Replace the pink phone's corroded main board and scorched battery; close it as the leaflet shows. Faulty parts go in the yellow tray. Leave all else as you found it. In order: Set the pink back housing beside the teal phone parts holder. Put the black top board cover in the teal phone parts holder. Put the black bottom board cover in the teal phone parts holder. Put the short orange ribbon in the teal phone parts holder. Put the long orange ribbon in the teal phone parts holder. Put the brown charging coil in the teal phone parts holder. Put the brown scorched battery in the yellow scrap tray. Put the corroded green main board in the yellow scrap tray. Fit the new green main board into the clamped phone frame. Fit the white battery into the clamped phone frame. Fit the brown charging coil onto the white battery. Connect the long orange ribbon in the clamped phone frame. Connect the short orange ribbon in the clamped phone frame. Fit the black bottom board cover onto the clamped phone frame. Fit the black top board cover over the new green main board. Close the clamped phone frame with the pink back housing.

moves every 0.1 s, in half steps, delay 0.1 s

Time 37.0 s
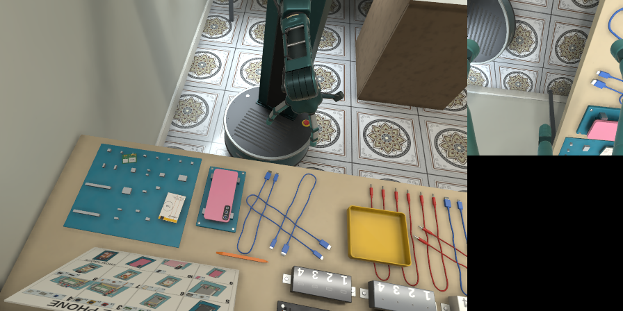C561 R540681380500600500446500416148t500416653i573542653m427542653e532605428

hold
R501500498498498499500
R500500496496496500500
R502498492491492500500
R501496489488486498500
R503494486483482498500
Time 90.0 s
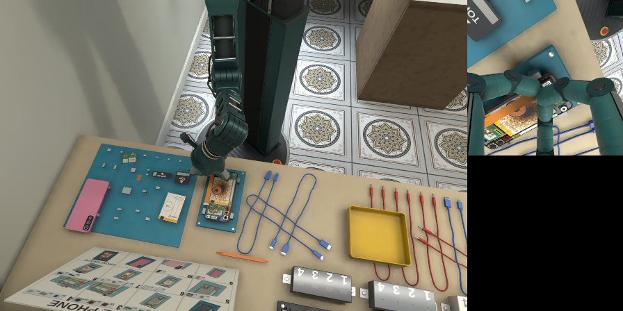C561 R474699349504599515595492531004t500485636i499499631m487508637e487663408

R396498505499504502500
R393500506499504502500t500506497
R393504506499504502500m508495494
R393506506
R394506504499504502500
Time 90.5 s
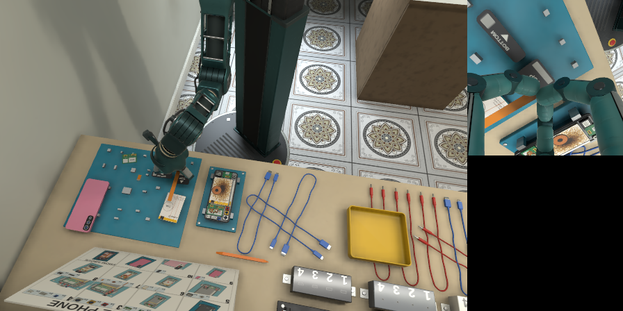C561 R447699351504599514596492528004t500485637i499500631m487507637e479663408

R393510506
R393512506499504502500
R395516507
R399518504499504502500
R408522504
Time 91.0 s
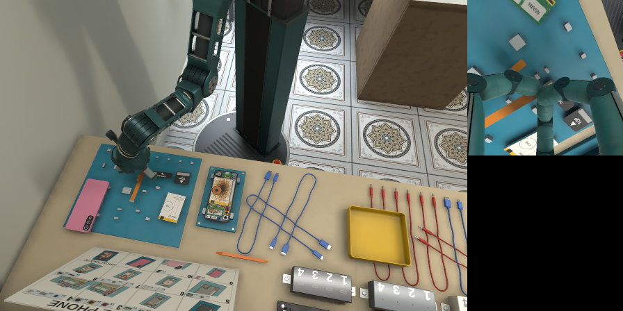C561 R420703353505599514596492525004t500485637i499500631m487507637e468660404

R421526504
R442530504
R461530502
R479528501
R494522499
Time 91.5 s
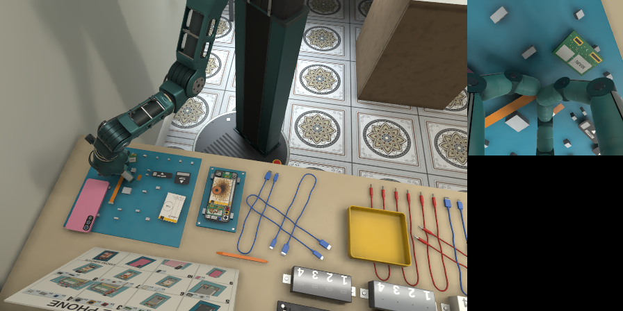C561 R403710354505599514597492524004t500485637i499500631m487507637e459656402

R500516500
Rt500505496m506497496
R502504501t500501499m502499499
Rt500499500m499500500
Rt500498500i501501500
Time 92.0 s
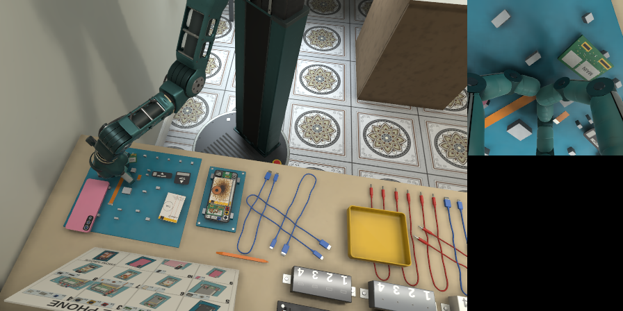C561 R403712354504599514597493525004t500485636i499500631m487508637e458656402

Rt500497500i502501500m498501500
Ri503502500m497502500
Rt500495501i504502501m495503501
R500502500t500495501m495503501
Rt500495501m495503501
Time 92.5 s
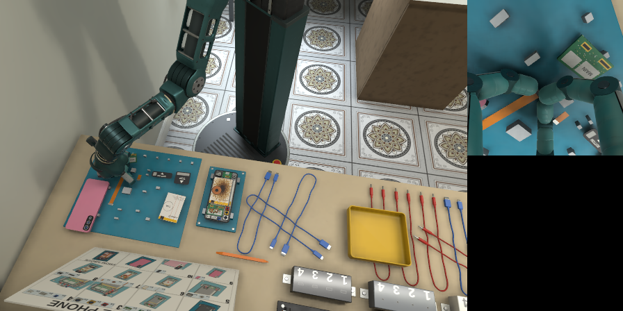C561 R403712354504599514597493525010t500481636i503501631m485509636e459656402

Rt500496502
Rm496502502
R501498498t500497502
R501494498t500497502
R498490499
R498486499t500500501m502499500
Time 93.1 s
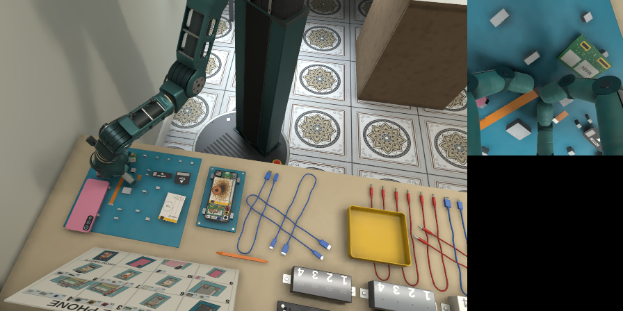C561 R403712354504599514597493525017t500477637i504502632m480512637e459656402

R500488500t500504499i508504502m504498499
Rt500505499i510506503m505497499
Ri510506504
Rt500503500
R500498500t500501500
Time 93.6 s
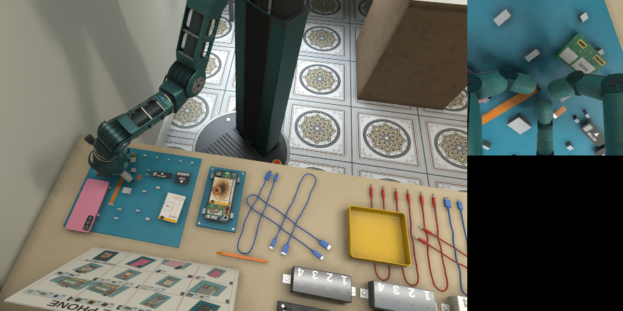C561 R403710354504599514597493525018t500481637i512507634m484509636e459656402

R500490500
R504478500
R521468495
R539464491500498500500t500498500i503502501m497501500
R562466485498492499500t500494500i506504501m494503500
